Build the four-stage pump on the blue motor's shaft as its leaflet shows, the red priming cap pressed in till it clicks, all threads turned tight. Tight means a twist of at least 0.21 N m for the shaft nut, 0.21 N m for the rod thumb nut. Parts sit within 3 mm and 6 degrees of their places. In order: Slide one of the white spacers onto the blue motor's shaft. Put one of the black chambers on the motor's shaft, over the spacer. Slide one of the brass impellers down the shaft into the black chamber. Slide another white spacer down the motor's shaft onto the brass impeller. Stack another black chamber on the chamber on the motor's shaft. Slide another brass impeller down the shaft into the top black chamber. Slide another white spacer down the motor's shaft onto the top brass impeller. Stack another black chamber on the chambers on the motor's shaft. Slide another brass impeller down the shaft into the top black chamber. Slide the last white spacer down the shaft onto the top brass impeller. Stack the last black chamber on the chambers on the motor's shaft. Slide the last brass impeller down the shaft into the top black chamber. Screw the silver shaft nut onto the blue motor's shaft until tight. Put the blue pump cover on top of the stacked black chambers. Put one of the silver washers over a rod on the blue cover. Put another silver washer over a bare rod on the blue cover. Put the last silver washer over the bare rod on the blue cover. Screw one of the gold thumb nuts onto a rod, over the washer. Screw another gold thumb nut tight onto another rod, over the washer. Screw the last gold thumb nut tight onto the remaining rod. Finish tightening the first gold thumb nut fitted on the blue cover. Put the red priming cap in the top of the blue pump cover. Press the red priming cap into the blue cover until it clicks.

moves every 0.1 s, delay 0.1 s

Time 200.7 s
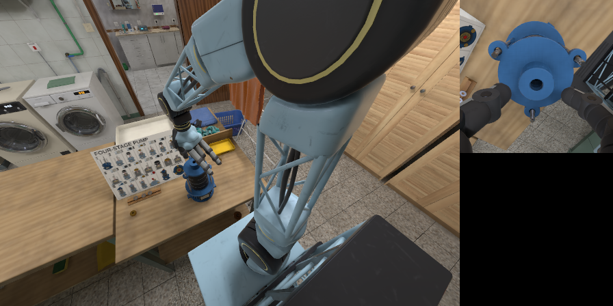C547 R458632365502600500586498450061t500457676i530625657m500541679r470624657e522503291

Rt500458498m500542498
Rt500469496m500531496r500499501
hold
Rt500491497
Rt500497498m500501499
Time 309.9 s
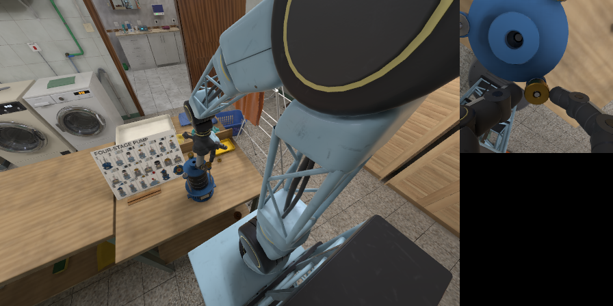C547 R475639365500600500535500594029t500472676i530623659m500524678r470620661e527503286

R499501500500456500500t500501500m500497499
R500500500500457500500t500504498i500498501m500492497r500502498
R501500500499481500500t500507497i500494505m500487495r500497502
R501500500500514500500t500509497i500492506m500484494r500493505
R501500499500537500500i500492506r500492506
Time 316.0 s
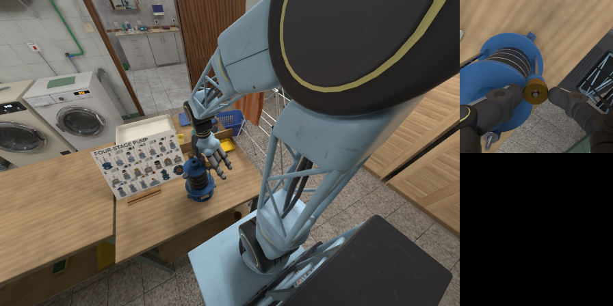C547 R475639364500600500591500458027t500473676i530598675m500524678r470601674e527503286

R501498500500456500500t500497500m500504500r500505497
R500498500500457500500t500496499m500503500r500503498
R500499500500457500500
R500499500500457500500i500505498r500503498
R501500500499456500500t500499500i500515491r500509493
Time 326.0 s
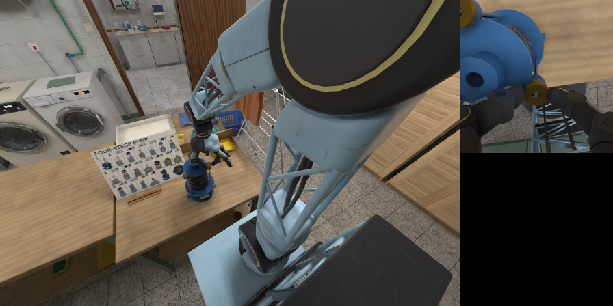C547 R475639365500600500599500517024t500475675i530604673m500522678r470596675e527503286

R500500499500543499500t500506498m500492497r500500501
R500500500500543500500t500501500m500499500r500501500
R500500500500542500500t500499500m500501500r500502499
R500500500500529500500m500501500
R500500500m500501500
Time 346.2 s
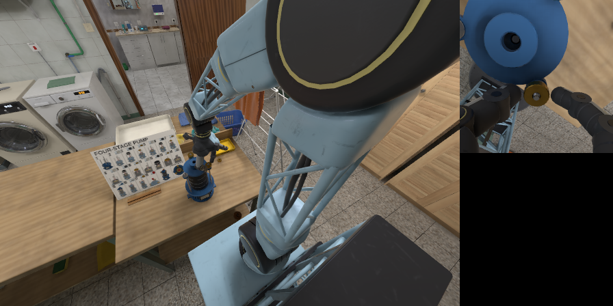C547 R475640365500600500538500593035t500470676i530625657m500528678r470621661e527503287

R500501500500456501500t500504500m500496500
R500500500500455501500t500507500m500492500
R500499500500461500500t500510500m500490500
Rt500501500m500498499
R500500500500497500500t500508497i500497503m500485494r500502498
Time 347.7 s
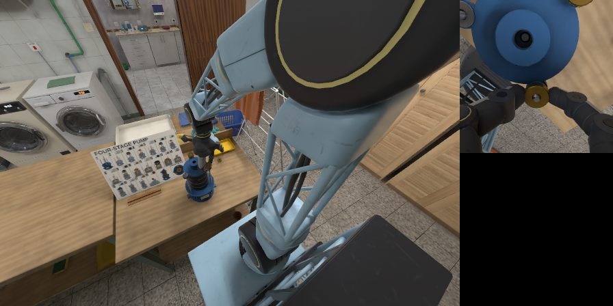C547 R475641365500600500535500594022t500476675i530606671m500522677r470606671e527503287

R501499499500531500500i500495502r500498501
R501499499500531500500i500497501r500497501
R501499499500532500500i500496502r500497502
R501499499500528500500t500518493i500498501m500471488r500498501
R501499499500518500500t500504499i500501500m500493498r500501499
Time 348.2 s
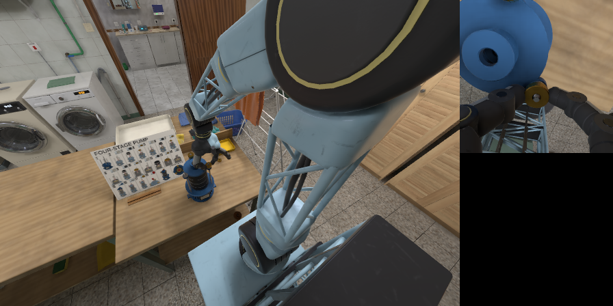C547 R475641365500600500578500562022t500476675i530597675m500522677r470601674e527503287

R501499499499508500500t500499500i500502499m500500501r500502499
Rm500500499
Rt500500499m500500499
Rt500500499m500500499
Rt500498500m500502500
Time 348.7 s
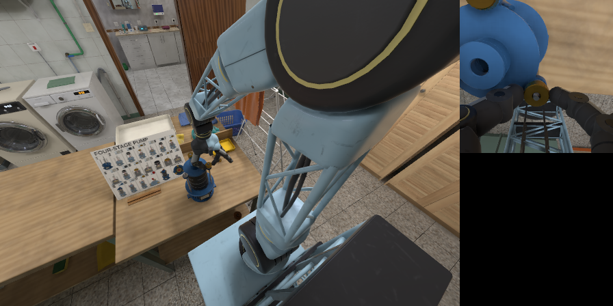C547 R475641365500600500587500548028t500474675i530598675m500525678r470603673e526503287

Rt500498500
R500500500500488500500t500498500
R500500500500472500500i500504498r500503498
R500500500500460500500i500515491m500501500r500512492
R500500501500457500500t500499500i500516490m500502500r500516489
R500500501500456500500t500499501i500516489r500514490
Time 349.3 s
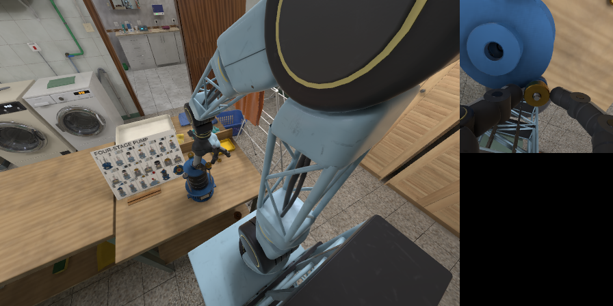C547 R475641365500600500562500579032t500471675i530606671m500526678r470609669e526503287

R499500500500456500500t500499501i500513491r500511491
R499499500500457500500i500510493r500507494
R500499500500457500500t500502500i500507494m500498500r500505495
R500500501499457501500t500505500m500494500
R500500500499457501500t500509500m500491500
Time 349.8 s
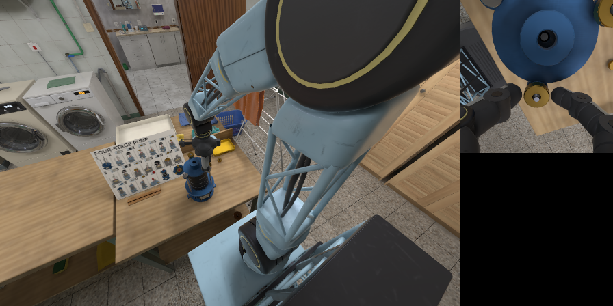C547 R475640365500600500490500600033t500471676i530622659m500527678r470623658e527503287

R500500500500470500500
R500500500500489500500t500509497i500503497m500486495r500498502
R500500500500505500500t500519491i500500499m500470486r500496504
R500500501500512500500t500528486i500496503m500457476r500493506
R501500500500518500500i500494504m500459478r500492506
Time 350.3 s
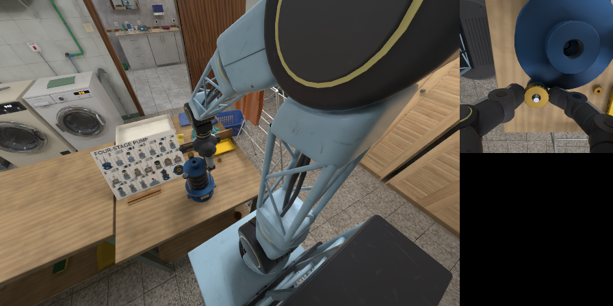C547 R475641365500600500463500593024t500476676i530617664m500522678r470622659e526503287

R501499500500523500500t500529487i500495503m500458478r500492506
R500499500500531500500i500498502r500492506
R500499500500537499500i500501500r500492505
R500499500500538499500i500502499r500492505
R500499500500535500500r500492505
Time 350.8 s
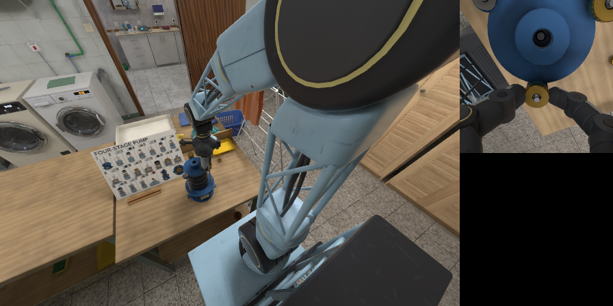C547 R475641365500600500511500599022t500477675i530609670m500522677r470610668e526503288

R501499500500533500500r500492505
R501499499500532500500r500492505
R500499499500532500500r500491504
R501499499500532500500
R501499500500532500500
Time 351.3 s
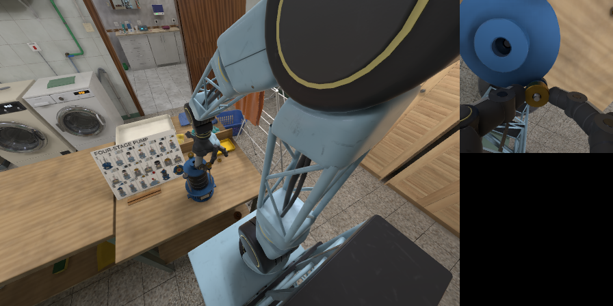C547 R475641365500600500562500578022t500477675i530608670m500522677r470597675e527503287

R500499500500532500500t500525489m500462481r500499501
R499499502500524500500t500512496m500482494
R498499503500514500500t500499500m500501500r500501500
Rm500501500
Rm500501500
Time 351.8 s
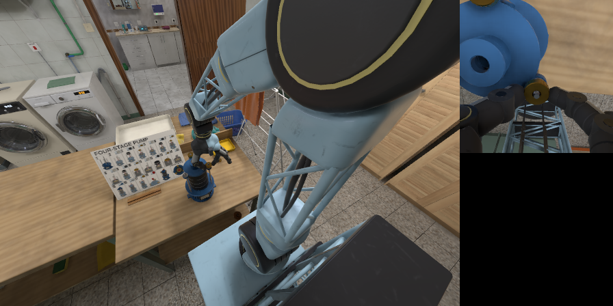C547 R475640364500600500587500548025t500475676i530608670m500523678r470596676e527503287

Rt500500499
Rt500499500m500501500
Rt500497500m500503500
Rt500497500
R501500500500495500500
R500500500500480500500i500506496r500511494
R500500500500465500500t500499500i500508494m500501500r500517490
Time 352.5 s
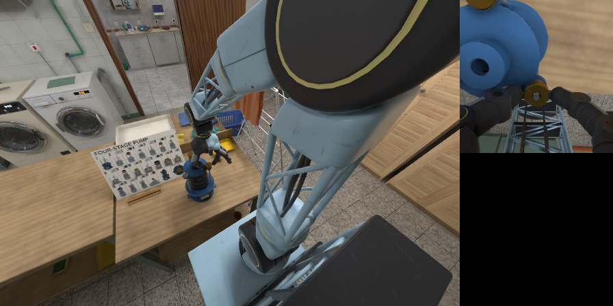C547 R475640365500600500587500550032t500471675i530608670m500527678r470596676e526503287

R500500500500458500500i500512491r500519488
R500500500500456500500i500511491r500516489
R499500500500456500500t500499500i500508493r500512491
R499500500499457500500i500505495r500509493
R500500501499457500500i500503497m500499500r500506495
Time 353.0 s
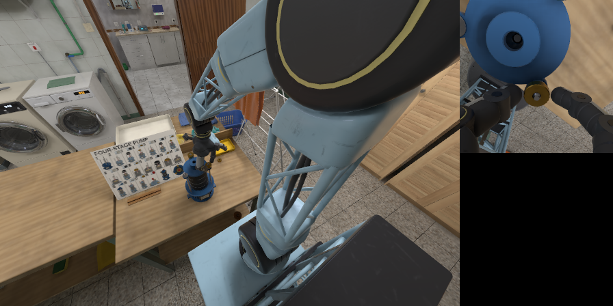C547 R475641365500600500528500596034t500470675i530622659m500528678r470620660e526503287

R500500501500457501500t500504500m500496500
R500500500500457501500t500507500m500492500
R500500500500462500500t500510500m500490500
Rt500503499i500499501m500493498r500499501
R500500500500497500500t500512495i500494505m500478490r500494505
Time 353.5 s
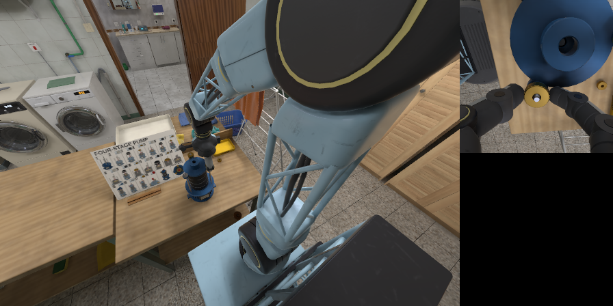C547 R475641365500600500463500593026t500474676i530624657m500524679r470625657e526503287

R500500500500509500500t500523489i500493506m500464481r500493506
R500500500500515500500t500526488i500492506m500460478r500492506
R500499499500521500500t500528488i500492506m500459478r500492506
R501499499500527500500i500492506r500492506
R501499500500535500500i500492505r500492505
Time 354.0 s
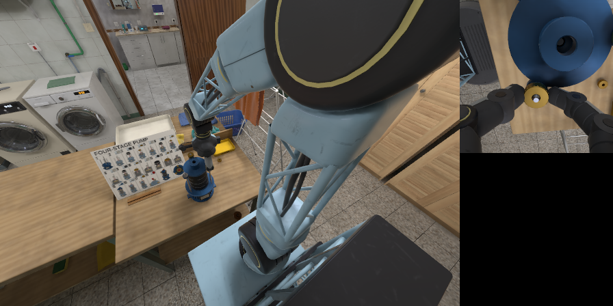C547 R475641365500600500475500597023t500476675i530616664m500522677r470616664e526503287

R503499500500539500500i500492505r500492505
R503499500500538500500i500492505m500458478r500492505
R501499499500534500500i500492505r500492505
R501500499500533500500i500492505r500492505
R501500499500532500500i500492504r500492504
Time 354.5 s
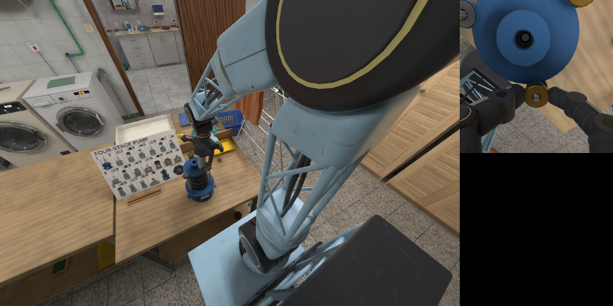C547 R475641365500600500539500592023t500476675i530603672m500522677r470603672e527503287

R500499500500532500500
R498500501500532500500
R499500501500532500500i500497501m500459478r500497501
R500500500499529500500t500518493i500499500m500471488r500499500
R500500500500519500500t500504499i500501500m500493498r500501500
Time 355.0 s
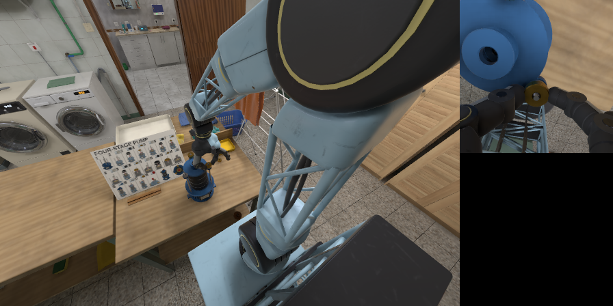C547 R475641365500600500578500563022t500476675i530596676m500522677r470596676e527503287

R499500502500508500500t500499500m500501500
R499499502500502500500
R499500502t500499500m500501500
hold
Rt500497500m500503500
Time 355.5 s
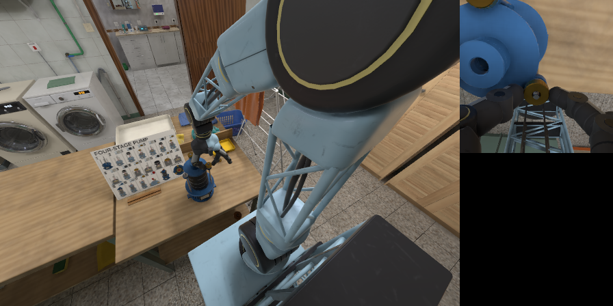C547 R475641365500600500588500548027t500474675i530597676m500524678r470597676e526503287

Rt500497499
Rt500497499
R500500500500499500500t500499500i500508496m500502500r500508496
R500500500500488500500i500516491r500516491
R500500500500472500500t500499501i500516490r500516490
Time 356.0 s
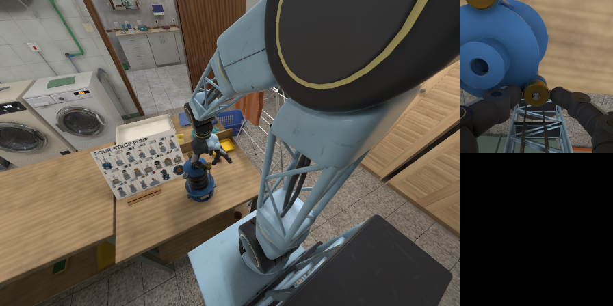C547 R475641365500600500585500553033t500471675i530604672m500527678r470604672e526503287

R500500500500460500500i500514490r500514490
R500500501500456500500i500512491r500512491
R500500501500456501500i500511491r500511491
R500500500499457501500
R500500500499457500500
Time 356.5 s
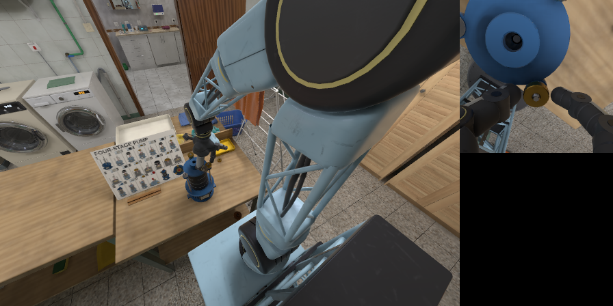C547 R475641365500600500535500594034t500470676i530622660m500527678r470622659e527503287

R499500500500457500500t500502500i500502498m500498500r500503497
R499500501500457500500t500506500m500494500
R500499500500457500500t500509500m500491500
R501500500500470500500m500493500
R500500500500489500500t500507498i500497503m500488496r500503497
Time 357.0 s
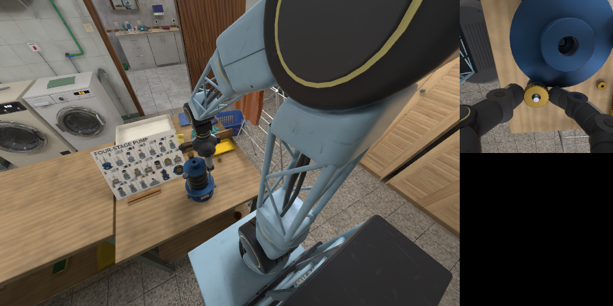C547 R475641365500600500462500593026t500474676i530624657m500523679r470620661e526503288

R500500500500505500500t500517493i500494505m500472487r500499500
R500500500500512500500t500526487i500493506m500458477r500496503
R500500500500518500500t500526487i500492506r500494504
R500499500500523500500t500528487i500492506m500457477r500496503
R500499500500531500500i500492506r500497502
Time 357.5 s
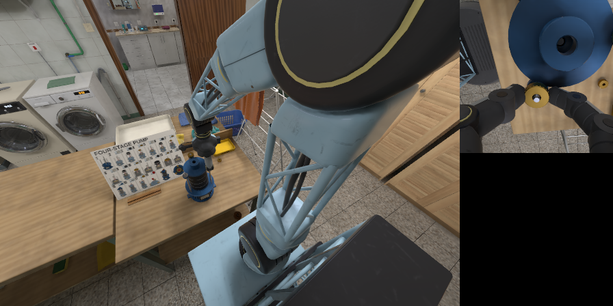C547 R475641365500600500475500597022t500476675i530616664m500522678r470610669e526503288

R501499500500538500500i500492505
R501499500500539500500i500492505m500457477
R503500499500536499500i500492505r500502499
R504499499500533500500i500492505
R502500499500532500500i500492505
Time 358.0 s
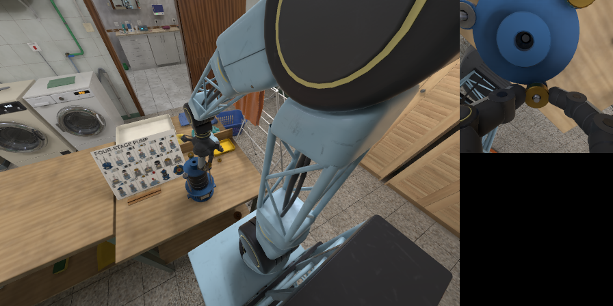C547 R475641365500600501534500594022t500477675i530605671m500522678r470606671e526503287

R501500499500532500500
R503500499499532499500
R504500497499532500500
R503500498500532500500t500525489m500461480
R502500499500524500500t500512496m500481493
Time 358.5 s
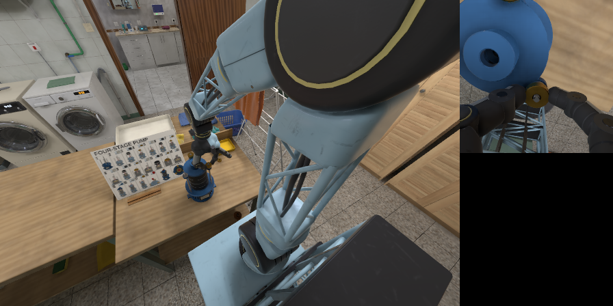C547 R475641365500600500578500563022t500477675i530598675m500522678r470608670e526503287

R501500499500513500500t500501500m500499500
R500500501500505500500t500499500m500501500
hold
Rt500500499
Rt500499499m500501499
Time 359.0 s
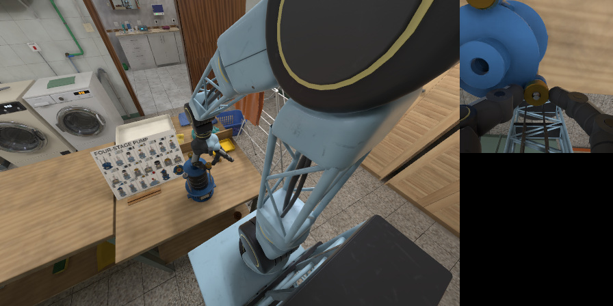C547 R475640365500600500588500548027t500474676i530598676m500524678r470608670e527503287

Rt500497500m500503500
Rt500497500m500504500
R500497500m500503500
R500488500t500495500i500512493m500505500r500507495
R500480500i500516491r500508494
R500477500500499500500i500516490
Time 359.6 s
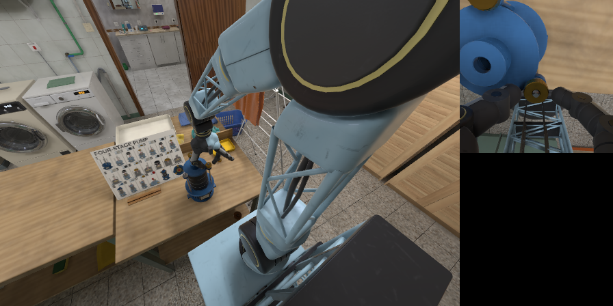C547 R475638365500600500588500548037t500469675i530603673m500529678r470611668e527503286

R501480502499496500500i500513491r500507494e509500493
R501486510499490500500i500510492r500509492
R502493518500485500500i500509493r500508493
R503502523500481500500i500506494r500506495
R502509524500480500500
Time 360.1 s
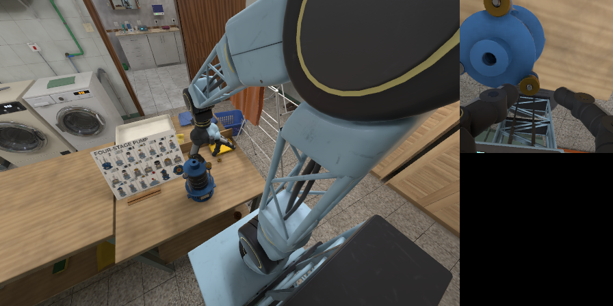C547 R476630369500600500579500561041t500467675i530622659m500531678r470623659e529502284

R502512525500480500500i500503497
R503513524500480500500
R503514523500480500500i500505496
R503515522500480500500i500505496
R502516522501480500500i500503497
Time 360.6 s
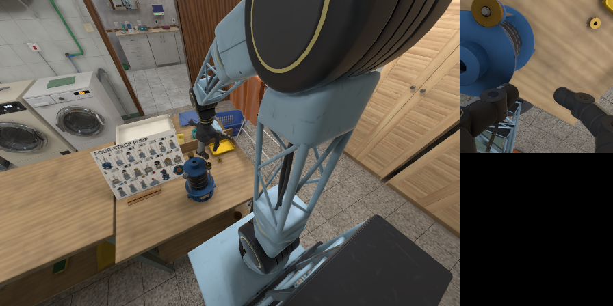C547 R477637381500600499553501585041t500467675i530623659m500531678r470625657e523503295

R502516522501480500500i500501499
R503517521501480500500i500501499
R503518522500480500500i500503497
R503518521500480501500i500503497
R502518520500480501500
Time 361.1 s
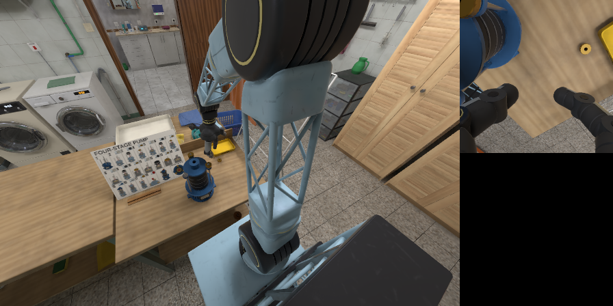C547 R478646393500600499516501599041t500467675i530623659m500531678r470625657e515506310

R502518520501481500500
R502518520501480500500
R502519520501480500500
R503519519500480500500
R503520518500480500500
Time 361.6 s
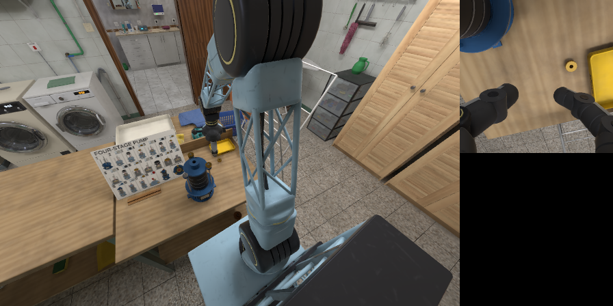C547 R479655402500600500485500599041t500467675i530623659m500531678r470625657e512509320

R502520518500480501500
R502521518501480501500
R502521518501480500500
R502521517501480500500
R502521516500480500500
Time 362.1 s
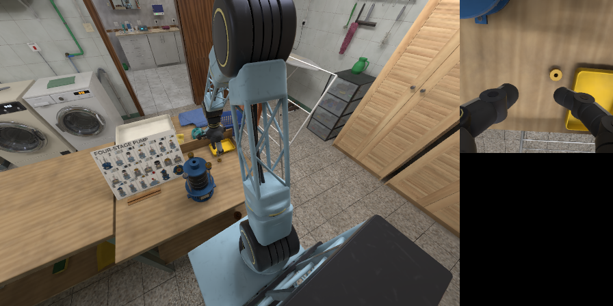C547 R480665412500600500451500587041t500467675i530623659m500531678r470625657e510515333

R502522516500480501500
R501523515500480500500
R502524514500480500500
R502523513501480500500
R502524512501480501500
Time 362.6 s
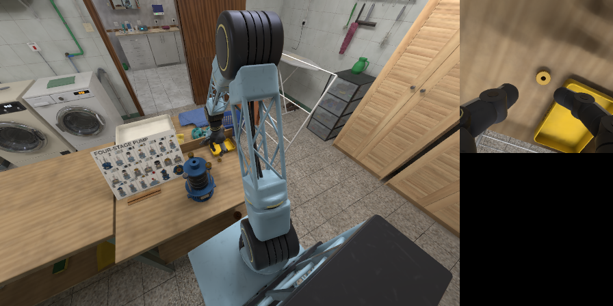C547 R481677419501600499424501565041t500467675i530623659m500531678r470625657e510521346

R501525510500480501500
R501526510500480500500
R501525508501481500500
R500523505501483500500
R501519503500485501500
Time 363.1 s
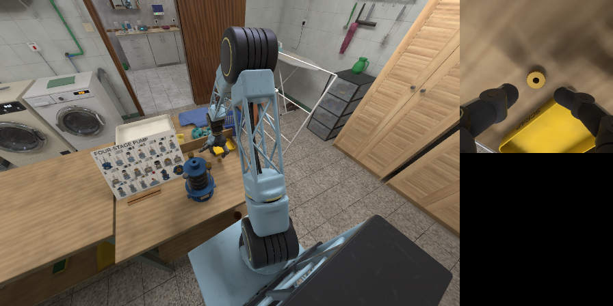C547 R482689424500600500406500535041t500467675i530623659m500531678r470625657e512529358

R501515502500489501500
R500509501501493500500
R499504499501497500500
hold
hold
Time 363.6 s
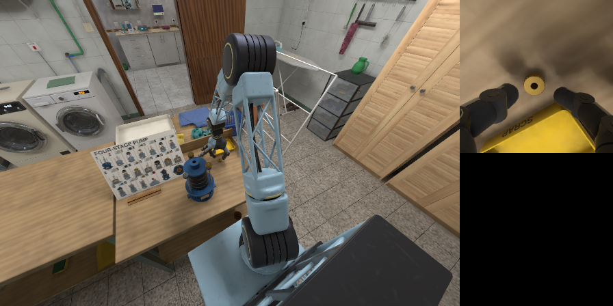C547 R482695425500600500402500521041t500467675i530623659m500531678r470625657e513533363

hold
R501507500
R502515501t500501500i500502498m500499500
R501519501t500504500m500495500
R500517500t500508500m500492500
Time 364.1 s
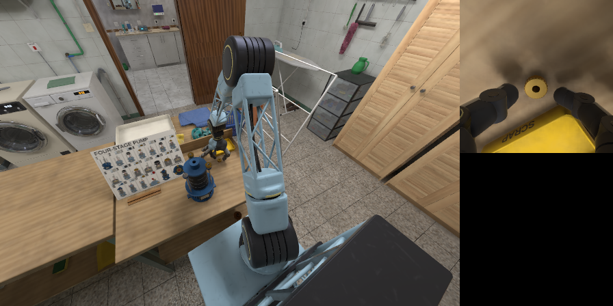C547 R482699425500600500402500521040t500467675i530622659m500531678r470625657e512534365

R500510499t500510500m500489500
Rt500511500m500489500
Rt500507500m500494500
Rt500501499i500502498m500496498r500498501
Rt500504498i500498501m500490496r500494505
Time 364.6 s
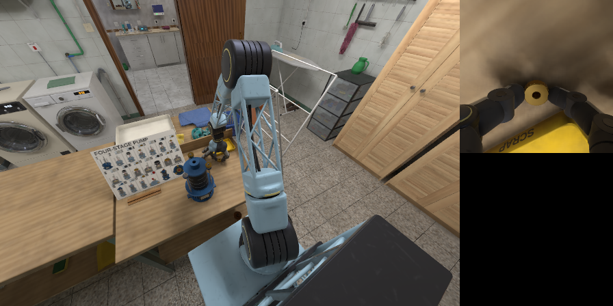C547 R482701425500600500402500521025t500475676i530622660m500523679r470624657e512537367

R500497500t500507497i500494505m500486494r500493506
R500487499i500492506r500492506
R499471499t500509497i500494505m500485495r500492506
R498455497i500496503m500486496r500492506
R497446494i500498501r500492505
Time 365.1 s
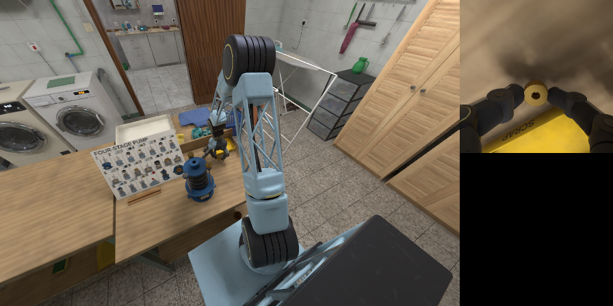C547 R482694425500600500402500521024t500475675i530610669m500522677r470614665e513534364

R496443490i500498501r500492505
R494444486m500486495r500492505
R492445483i500496502r500492505
R490446479499497500500i500495503r500492505
R488448475499492500500
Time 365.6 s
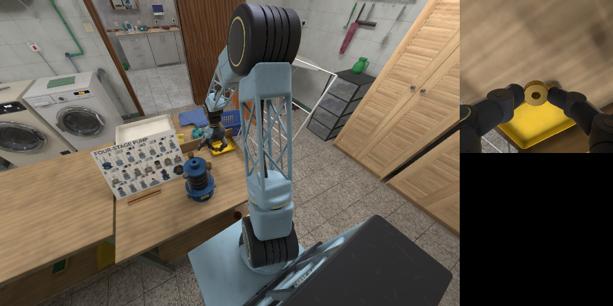C547 R479667418500600501402499521024t500475675i530606671m500522678r470602673e517519344

R487450472499487499500i500495503
R486452470499484499500
R484454467499483500500
R483457464499483500500
R483459461499483500500
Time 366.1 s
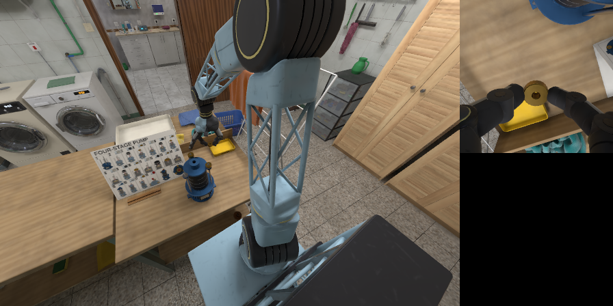C547 R472642403500600501400500497024t500475675i530601674m500522678r470598676e520509322

R481462459499483500500
R480465457499483500500
R479468455498483500500
R478472454498483500500
R478475452499483500500
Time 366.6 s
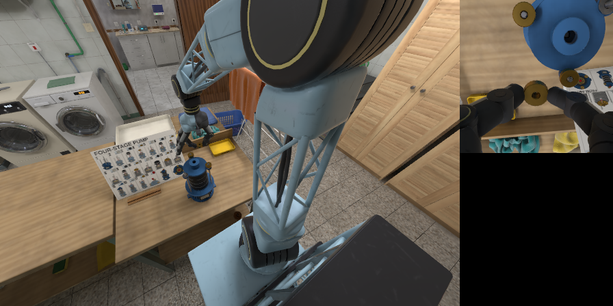C547 R463624382500600501405500468024t500475675i530601674m500522678r470598676e522504299

R477481450499482500500
R476488448499482500500
R477500452499484500500
R481512459499486500500
R487520471499488500500
